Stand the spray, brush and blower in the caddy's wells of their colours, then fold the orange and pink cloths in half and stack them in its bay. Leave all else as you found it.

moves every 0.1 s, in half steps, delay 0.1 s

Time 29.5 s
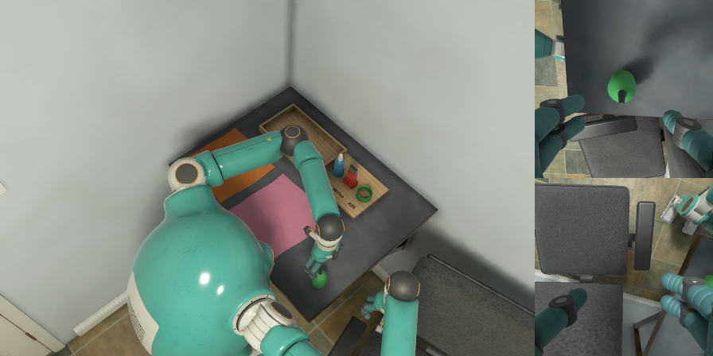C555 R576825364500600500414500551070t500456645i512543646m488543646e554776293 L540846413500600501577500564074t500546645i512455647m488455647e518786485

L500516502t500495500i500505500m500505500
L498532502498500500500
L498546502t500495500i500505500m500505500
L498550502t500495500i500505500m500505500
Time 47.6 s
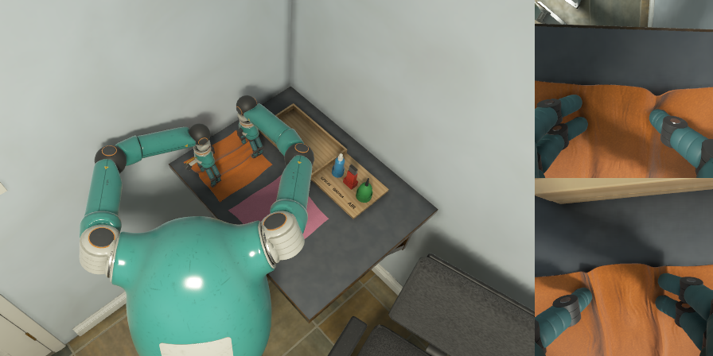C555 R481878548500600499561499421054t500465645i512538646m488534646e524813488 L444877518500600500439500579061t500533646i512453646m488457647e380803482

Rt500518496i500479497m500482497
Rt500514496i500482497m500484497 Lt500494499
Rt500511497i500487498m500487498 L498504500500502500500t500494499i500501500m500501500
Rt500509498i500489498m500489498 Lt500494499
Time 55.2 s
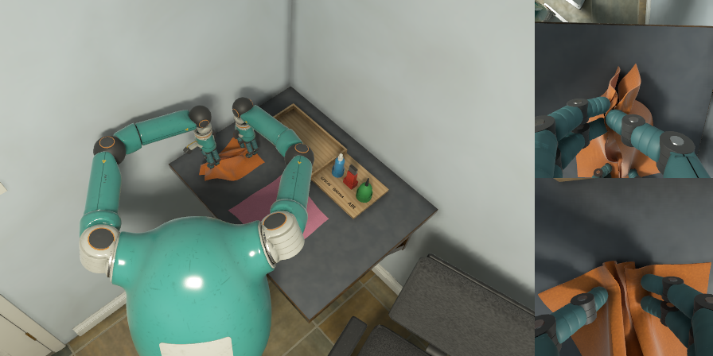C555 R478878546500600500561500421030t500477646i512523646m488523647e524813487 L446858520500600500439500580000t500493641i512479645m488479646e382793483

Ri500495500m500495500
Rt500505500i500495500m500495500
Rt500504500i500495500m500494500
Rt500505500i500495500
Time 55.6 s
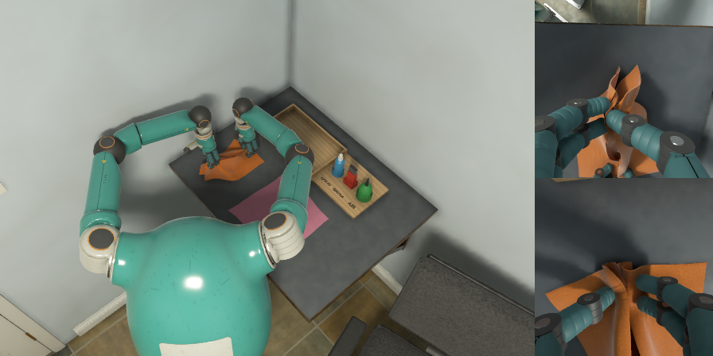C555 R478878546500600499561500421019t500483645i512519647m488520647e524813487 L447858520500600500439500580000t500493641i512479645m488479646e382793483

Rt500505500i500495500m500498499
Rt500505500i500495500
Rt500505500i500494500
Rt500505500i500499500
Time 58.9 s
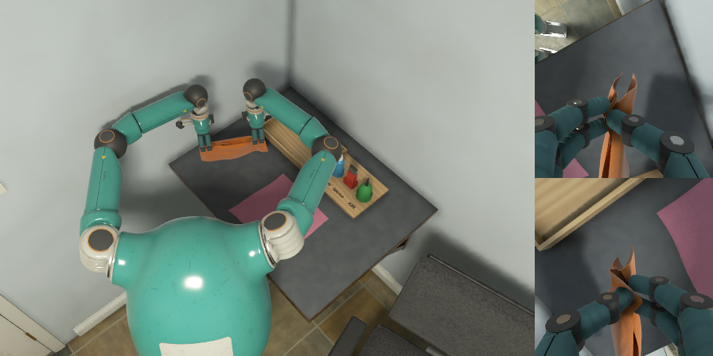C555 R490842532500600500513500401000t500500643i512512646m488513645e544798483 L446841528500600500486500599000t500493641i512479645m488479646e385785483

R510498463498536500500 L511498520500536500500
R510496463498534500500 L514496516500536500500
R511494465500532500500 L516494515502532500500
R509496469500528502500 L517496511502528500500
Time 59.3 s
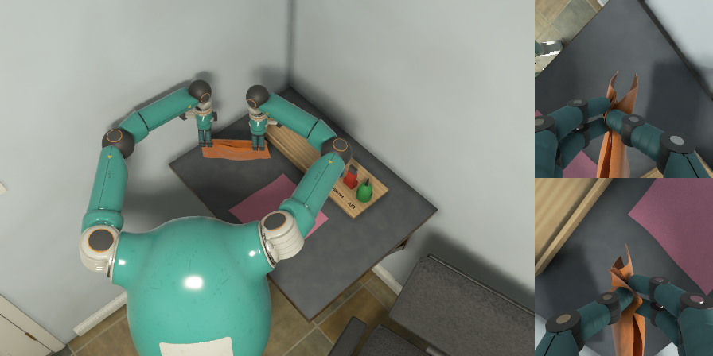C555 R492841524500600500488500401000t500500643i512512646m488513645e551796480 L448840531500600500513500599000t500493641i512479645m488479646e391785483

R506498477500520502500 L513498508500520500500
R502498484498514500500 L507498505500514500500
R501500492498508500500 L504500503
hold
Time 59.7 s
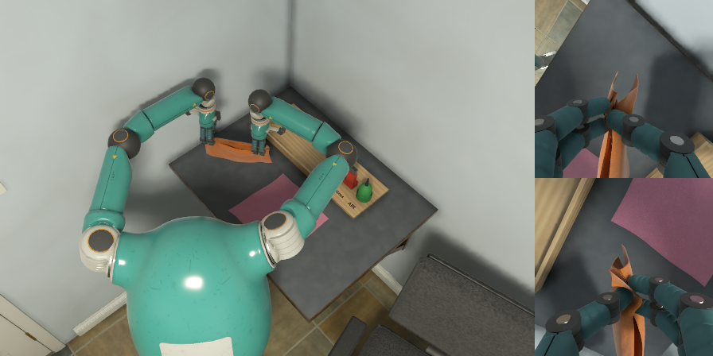C555 R493840520500600500474500404000t500500643i512512646m488513645e554796477 L451840533500600500526500596000t500493641i512479645m488479646e395785483

L500500500500500500500
hold
hold
hold
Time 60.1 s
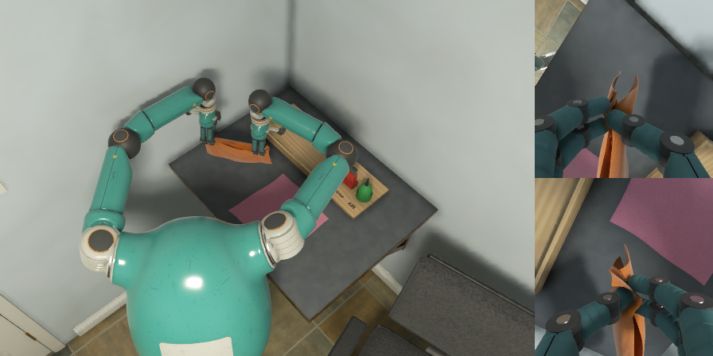C555 R494840520499600500473500404000t500500643i512512646m488513645e554796477 L451840533500600500526500596000t500493641i512479645m488479646e395785483

hold
hold
hold
hold
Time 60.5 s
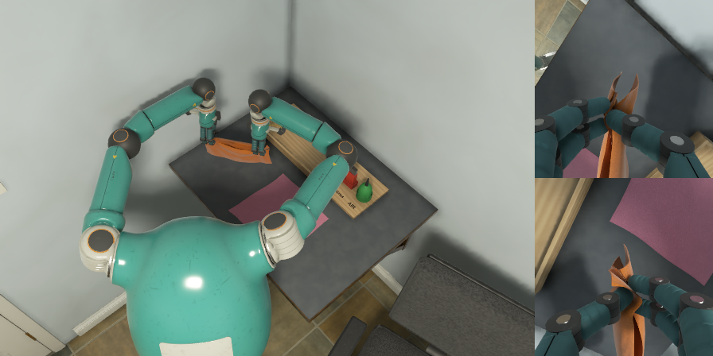C555 R494840520499600500473500404000t500500643i512512646m488513645e554796477 L451840533500600500526500596000t500493641i512479645m488479646e395785483

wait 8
R498500500
R496500501 L496500499 B500499499
R492500501500498500500 L490500500 B500499497
R488500502 L486500500500498500500 B501498495
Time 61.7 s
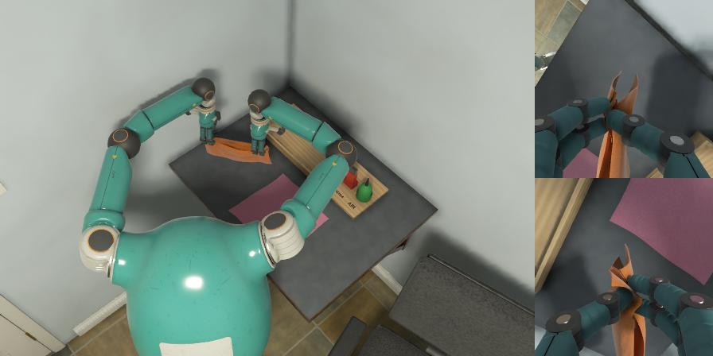C555 R493840520499600500473500404000t500500643i512512646m488513645e554796477 L451840533500600500527500596000t500493641i512479645m488479646e395785483

R481500503500498500500 L480500499 B501497493
R477500505500496500500 L474500498500496500500 B501496492
R475500504500496500500 L472500498500496500500 B500496490
R469500503502496500500 L466500497500496500500 B501495488
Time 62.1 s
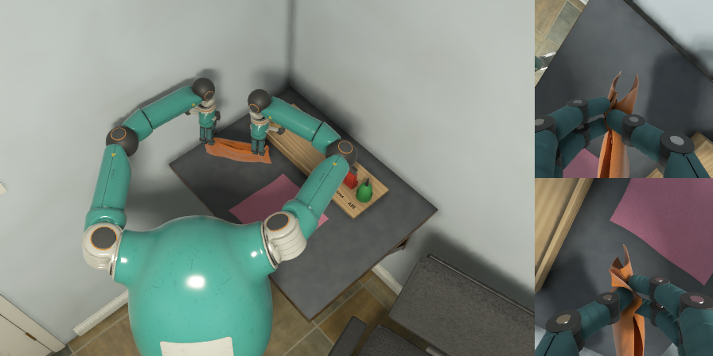C555 R493840520499600500474499404000t500500643i512512646m488513645e554796478 L451840533500600501526499596000t500493641i512479645m488479646e393785485

R465500505502494500500 L462500496500494500500 B501494487
R461500506500494500500 L458500498498494500500 B501493486
R457500505500494500500 L454500497498494500500 B501493484
R453500505500494500500 L450500494500492500500 B502493482
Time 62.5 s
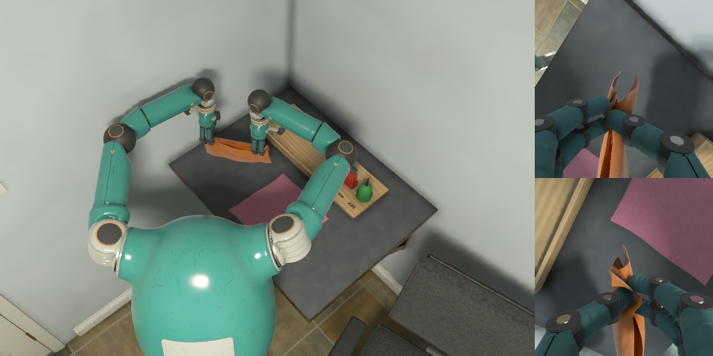C555 R493840520500600500473500404000t500500643i512512646m488513645e554797478 L451840533500600500527500596000t500493641i512479645m488479646e391785487

R450500507500492500500 L446500494500492500500 B502492481
R448500508500492500500 L442502495500492502500 B501491480
R444500508500492500500 L440500495500492502500 B501491479
R443500505500492500500 L438498493500492500500 B502491479
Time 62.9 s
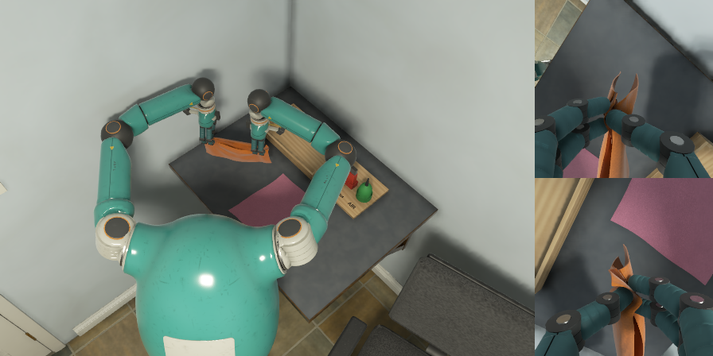C555 R493840520500600500473500404000t500500643i512512646m488513645e554797478 L451840533500600500526500596000t500493641i512479645m488479646e389785491

R438500507500490500500 L434500492498490500500 B502490478
R438502509500490502500 L432502494498490500500 B502490477
R438500509502490502500 L434500494500490500500 B502489476
R436498506502490500500 L432498494500492500500 B502489476
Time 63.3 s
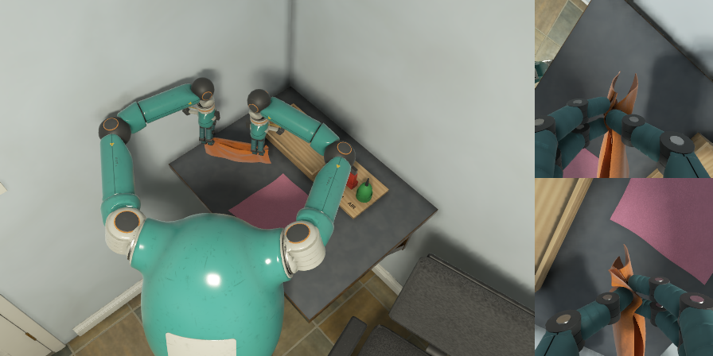C555 R493840520499600500473500404000t500500643i512512646m488513645e553797477 L450840533500600500526500597000t500493641i512479645m488479646e387785494

R434498508500490500500 L430500493500492500500 B502489475
R434500508500490500500 L428500493500490500500 B502490475
R434500508500490500500 L428502493500490502500 B502489475
R434500508500490500500 L430500493500490502500 B501489476
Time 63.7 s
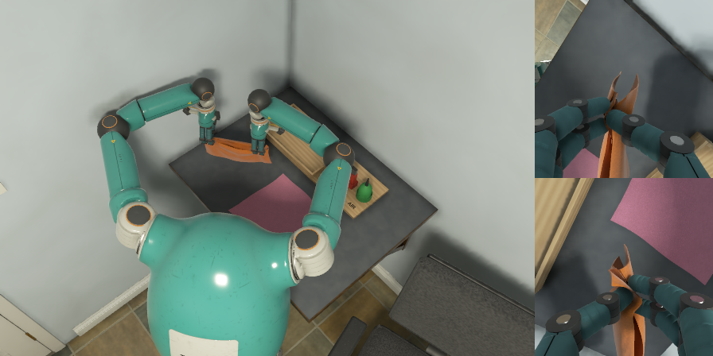C555 R493840520500600500474500404000t500500643i512512646m488513645e552796475 L450840533500600500526500596000t500493641i512479645m488479646e385784496

R436500508500490500500 L432500492500490500500e439488472 B501489476
R436500506500490500500 L432500492498490500500 B502490476
R436498506502490500500 L432498494498490500500 B502490476
R438502509502492500500 L434500496500492500500 B502490477
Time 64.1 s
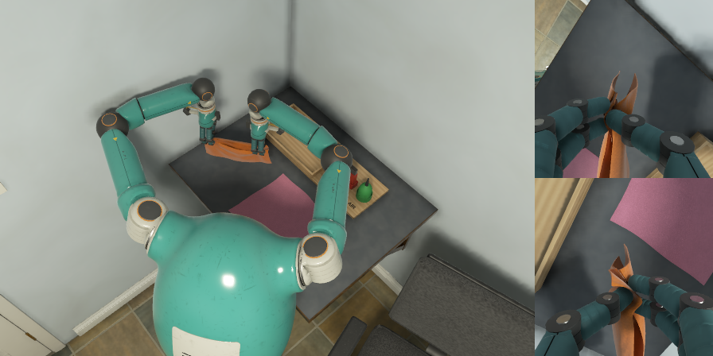C555 R493840520500600500474500403000t500500643i512512646m488513645e550795473 L450840533500600500526500597000t500493641i512479645m488479646e385782496

R442500507500492500500 L436500494500492500500 B502490478
R442498507500492502500 L438500493500492500500 B502490479
R444500508500492502500 L440500493500492500500 B501491479
R448500506500492500500 L444500495500492500500 B501492480
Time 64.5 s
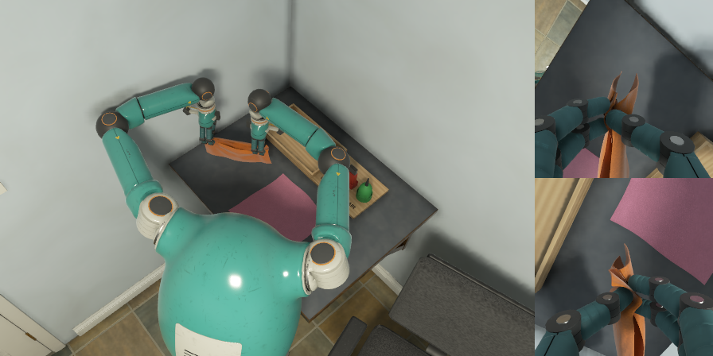C555 R493840520499600500474500404000t500500643i512512646m488513645e548793469 L450840533500600500526500596000t500493641i512479645m488479646e385781496

R451500505502492500500 L448500494500492500500 B501492482
R454500507502492500500 L452500495500492502500 B502492484
R461500506500494500500 L456500495500494502500 B502493484
R463500504500496500500 L460500498500494500500 B501494485
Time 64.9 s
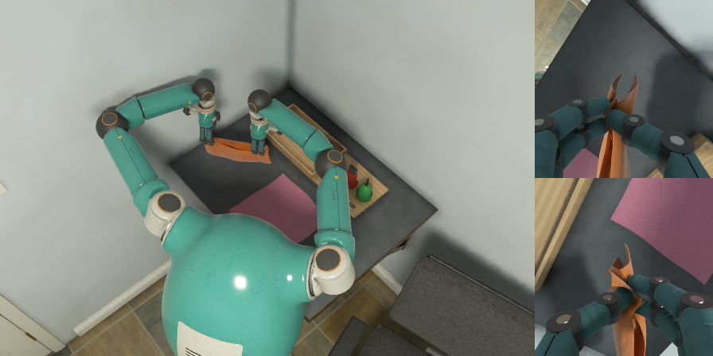C555 R493840520499600500474500403000t500500643i512512646m488513645e545792466 L451840533500600500526500597000t500493641i512479645m488479646e386780495

R465500505500496500500 L462500498 B501495487
R469500503500494500500 L468498497500496500500 B501495489
R475500504 L474500498500496500500 B501496491
R481500503502498500500 L480502499 B500497492
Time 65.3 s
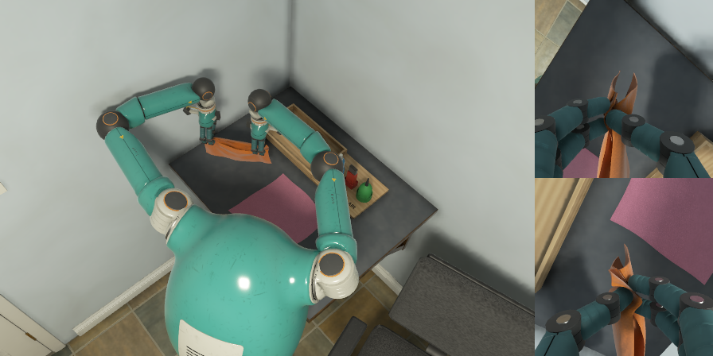C555 R493840520499600500474500404000t500500643i512512646m488513645e542791463 L451840533500600500526500596000t500493641i512479645m488479646e387778494

R486498502502498500500 L482500497500498500500 B500497494
R488500500500498500500 L486500498 B500498496
R492500501 L492500499 B501499498
hold
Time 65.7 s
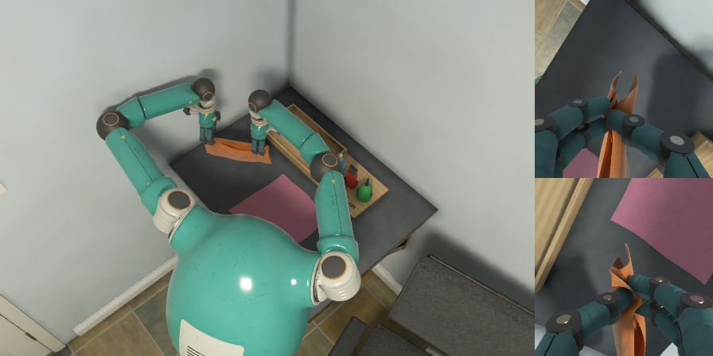C555 R493840519499600500473500404000t500500643i512512646m488513645e541790462 L451840533500600501527499596000t500493641i512479645m488479646e387778493

hold
hold
hold
R500500500
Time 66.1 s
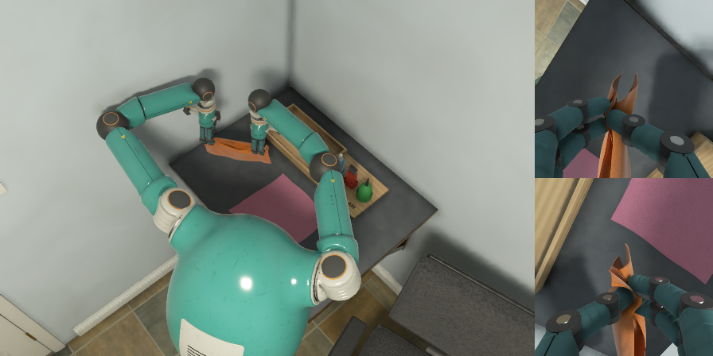C555 R493840520499600500473500404000t500500643i512512646m488513645e541790462 L451840533500600500527500596000t500493641i512479645m488479646e387778493

hold
hold
hold
hold
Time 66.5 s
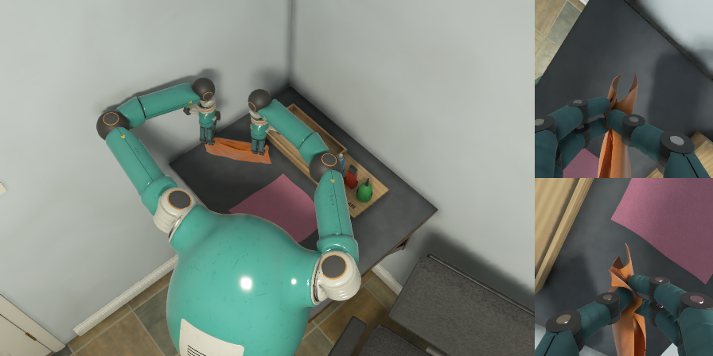C555 R493840520499600500473500404000t500500643i512512646m488513645e541790462 L451840533500600500527500596000t500493641i512479645m488479646e387778493

hold
hold
hold
hold
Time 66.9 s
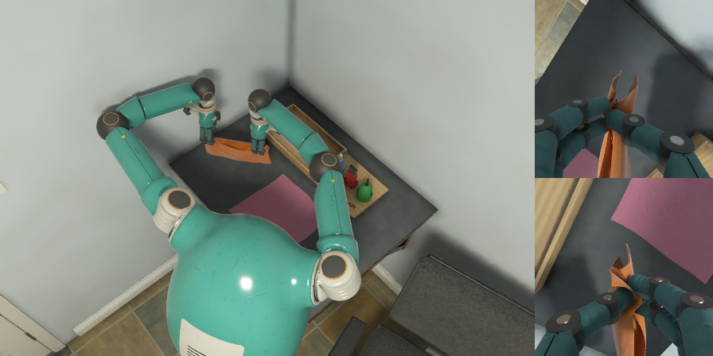C555 R493840520499600500473500404000t500500643i512512646m488513645e541790462 L451840533500600500527500596000t500493641i512479645m488479646e387778494

R512500498500506498500 L515500506500506498500
R527502496503514494500 L534502517503514496500
R545504495505522493500 L559502527505522495500
R556504492505528493500 L574502534507528493500
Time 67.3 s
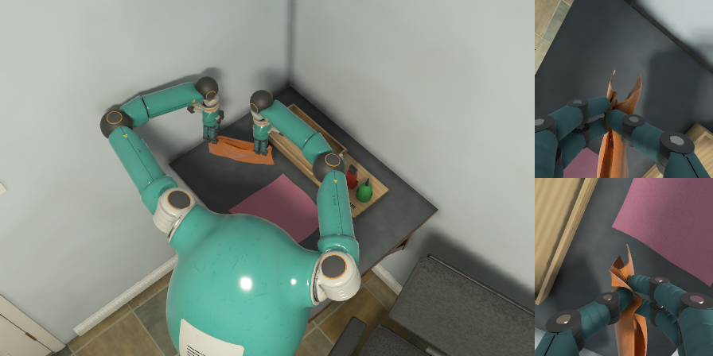C555 R497841519502600502467502406000t500500643i512512646m488513645e543790462 L455840536502600502533498594000t500493641i512479645m488480646e389779495

R558502491507532493500 L581504537509532493500
R556504490509534493500 L583504537509534493500
R559504495509532493500 L589504538509532493500
R566504502509530493500 L593504539511530492500
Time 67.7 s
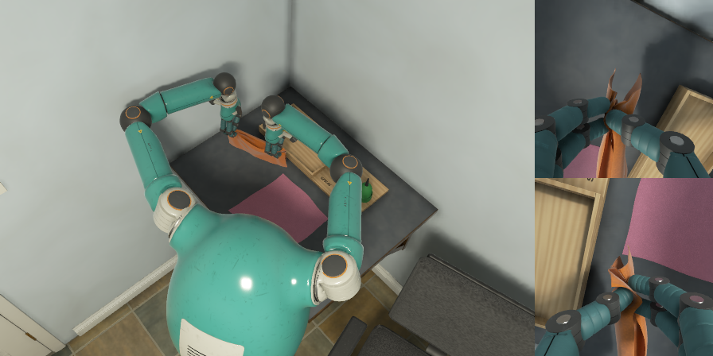C555 R509841518508599507446510417000t500500643i512512646m488513645e556792461 L473841543508600506554491583000t500493641i512479645m488480646e401783503

R573504513511526492500 L597504543514526490500
R575506524512522490500 L598504549514522490500
R577504536514516488500 L595504555514516488500
R580506547515512484500 L592506561517512484500e571512513
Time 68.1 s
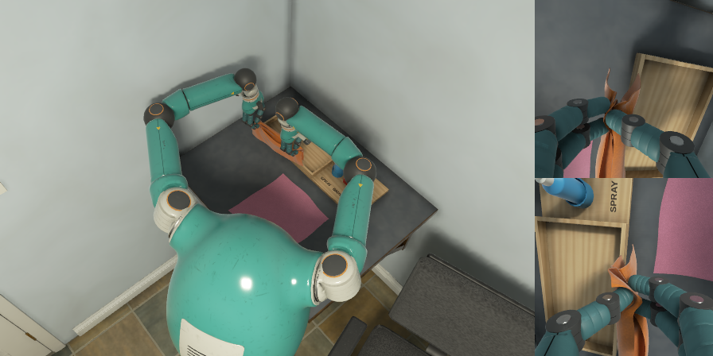C555 R525842522516598513433521429000t500500643i512512646m488513645e565792459 L494842554516598513568480571000t500493641i512479645m488480646e417787509

R579506555517506480500 L585506564519506481500
R579504563520502477500 L581506565520502477500
R581506565520500477500 L579506565520500475500
R577506563518500476500 L577508564520498477500
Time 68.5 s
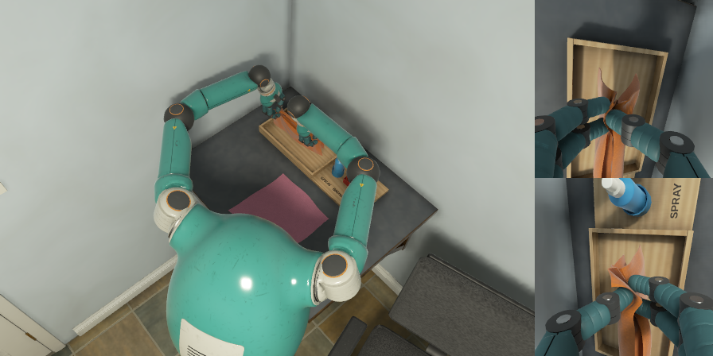C555 R543843534531592524434539436000t500500643i512512646m488513645e567791458 L513843567531592524566461564000t500493641i512479645m488480646e432791511

R566514555517500480500 L566514557517498480500
R554522545515498482500 L554524547515500482500
R542536533512498486500 L539534534513500484500
R529544525510500489500 L527544524510498489500
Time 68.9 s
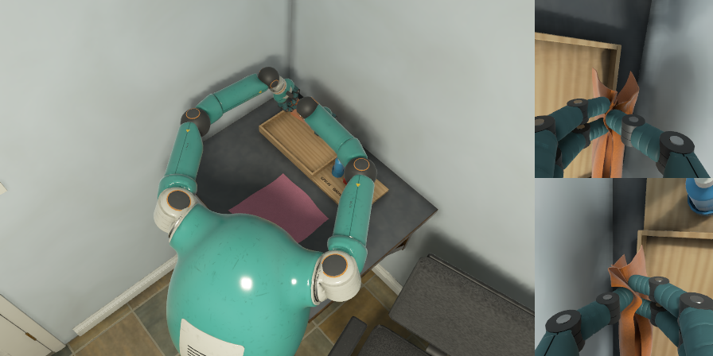C555 R557847546543583534441555441000t500500643i512512646m488513645e566792459 L527846579543584534560446559000t500493641i512479645m488480646e444796511

R513552510 L512552512507498495500
R496554497 L498556498502500498500
R484544487495500505500 L484544487495500505500
R475530480490500513500 L472528482490500511500
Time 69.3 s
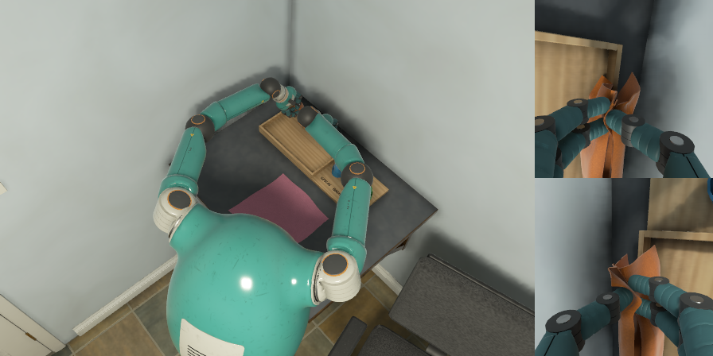C555 R559858547546581536442558442000t500500643i512512646m488513645e564799459 L529857580545581536558442558000t500493641i512479645m488480646e446803510

R467524475488500514500 L467524475490500515500
R464532470488500514500 L464532470488500514500
R466534472490500515500 L466534472488500514500
R469530475490500515500 L469532477488500514500
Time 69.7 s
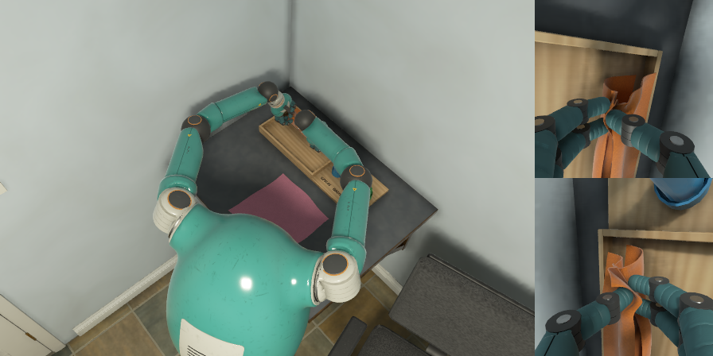C555 R551864541537588529437547438000t500500643i512512646m488513645e564802458 L522864575537588530563453562000t500493641i512479645m488480646e443804510

R475528480490500515500 L475526480490500515500
R480524483490500513500 L478524483490500513500
R484518487490500513500 L484520485490500513500
R485516490490500511500 L487516490490500511500
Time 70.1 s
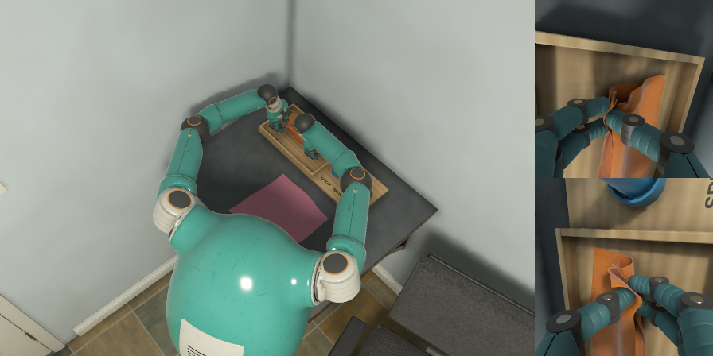C555 R546870537528593522433536435000t500500643i512512646m488513645e564805458 L516870570528593523567464565000t500493641i512479645m488480646e442805510

L495506495
hold
L498500500
hold
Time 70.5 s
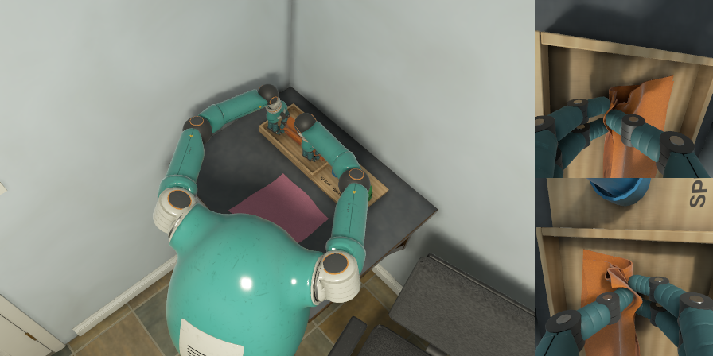C555 R545871536525595519432531434000t500500643i512512646m488513645e563806458 L515871569525595519568469566000t500493641i512479645m488480646e444805510

R500500500t500515491m500487495 Li500511497
R498500498t500505495i500491496m500493497 Lt500500498i500507498m500510496
R499498496t500486501i500505499m500506500 L498498498t500521504i500499500m500500499
R499496496t500474502i500515500m500514501 L497496495t500534504i500493501m500493500
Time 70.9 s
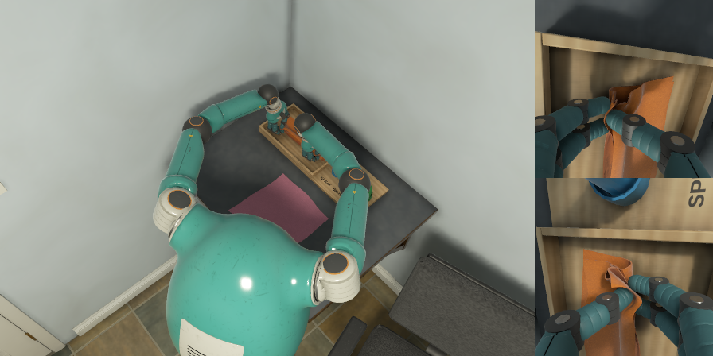C555 R544871536525595519432531434000t500499643i512512646m488512645e563806458 L515871569525595519568469566000t500495641i512480645m488481646e444805510

R496496497t500472503i500518501m500516502 Lt500532504i500491502m500490501
R494498497t500482501i500512501 L496498497
R496498497t500493500m500505500 L496498497
R498498498 L496498497t500502500
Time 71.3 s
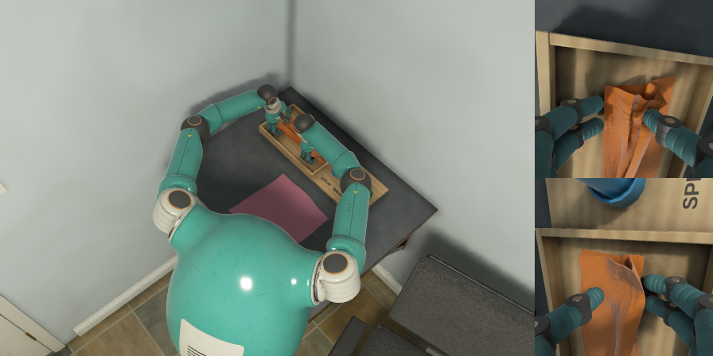C555 R544871535525595519432531434039t500471645i512527646m488527647e564805458 L514870568525595520568469566038t500528645i512473647m488473646e442805510

hold
hold
hold
R503500505502502498500 L510490502504506501500
R508498511507504497500 L522482503506510499500
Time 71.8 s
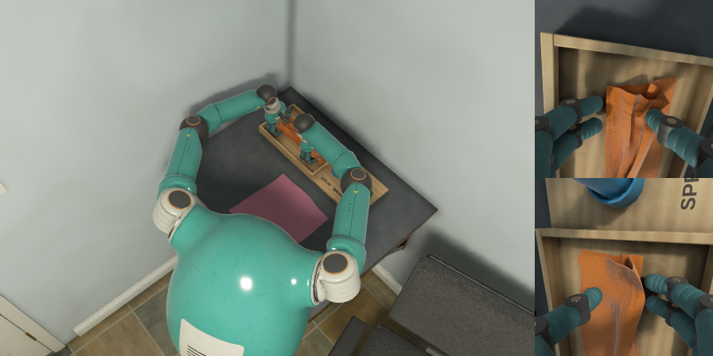C555 R544870535525595519432531434040t500471645i512528646m488528646e564805458 L514870568525595520568469566040t500529645i512472647m488472646e442804510

R510498514509504495500 L531480509509512495500
R512498514509506493500 L534486513511510492500
R512498514509506491500 L534494513512506490500
R510498514509506491500 L530502513510502489500
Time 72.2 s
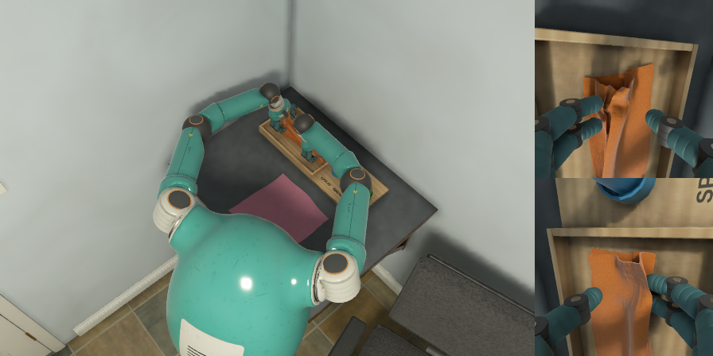C555 R546870538528593524431537438040t500471645i512528646m488528646e564805458 L520867570529593523572463559040t500529645i512472647m488472646e444804510

R510500514507506495500 L519512511
R508502511505504497500 L509518507
R507506507 L504522503
R503508505 L502520500
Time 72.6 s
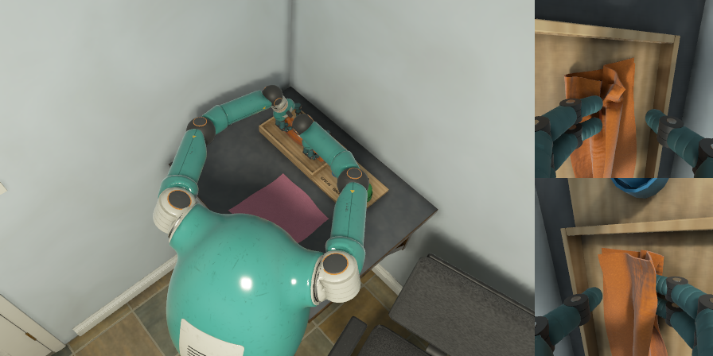C555 R548870541534590527430543443040t500471645i512528646m488528646e562805458 L524868572533590527570457556040t500529645i512472647m488472646e447806510

R504506503 L500514500
hold
R500502500
hold
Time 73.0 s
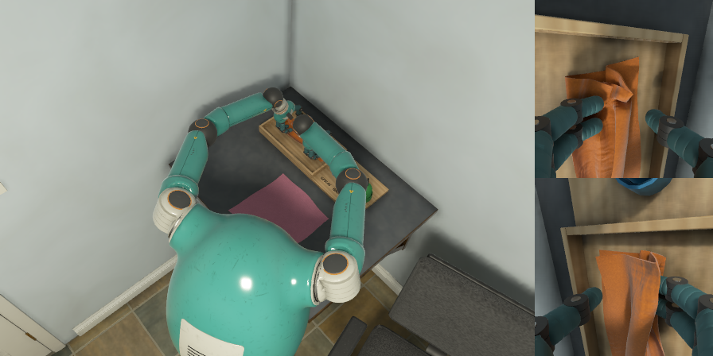C555 R549871541534590527430543443040t500471645i512528646m488528646e561806458 L525871572533590527570457557039t500529645i512473646m488472646e448807509

Li500498500
L498502498m500499501
L495500495500500502500
L491500493497500506500
L487500490495500507500i500498500
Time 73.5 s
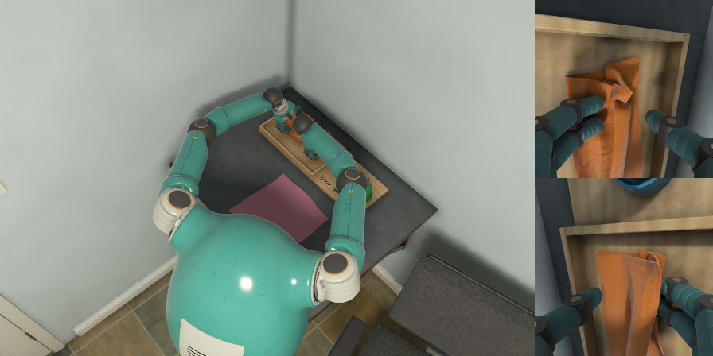C555 R549871541534590527430543443040t500471645i512528646m488528646e561806458 L524871572533591527571458557039t500529645i512473646m488473647e448807509

L484500487493500509500i500498501m500499500
L482500487491500509500
L482502487491500509500i500500501
L482502487492500511500i500501500
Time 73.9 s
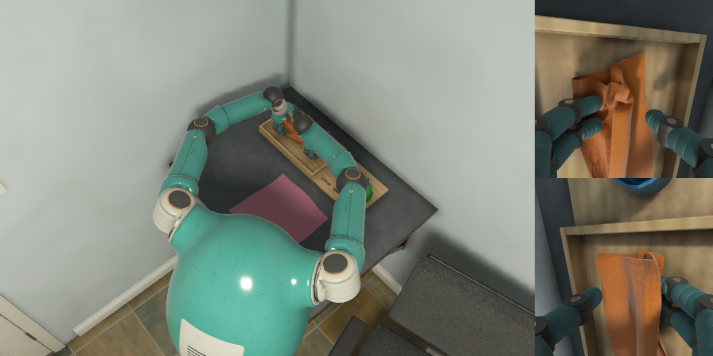C555 R549871541534590527430543443040t500471645i512528646m488528646e561806458 L521871569527594522573465559041t500529645i512471647m488472647e447806510

L482502487492500511500
L485502490493500509500m500501500
L487502492495500507500
L493500495497500506500
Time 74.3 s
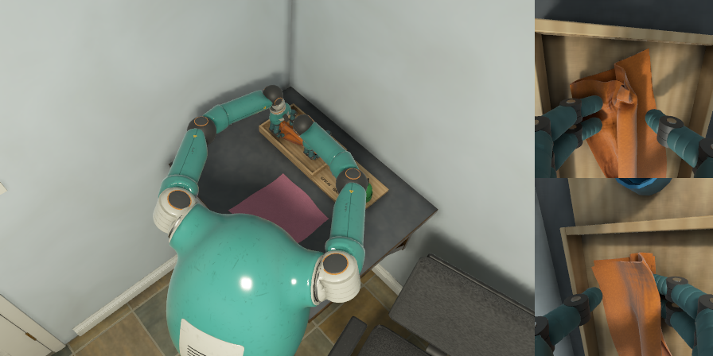C555 R549871541534590527430543443040t500471645i512528646m488528646e561806458 L517872566520596517575474560040t500529645i512472647m488472647e448805510

L496500497
hold
hold
hold
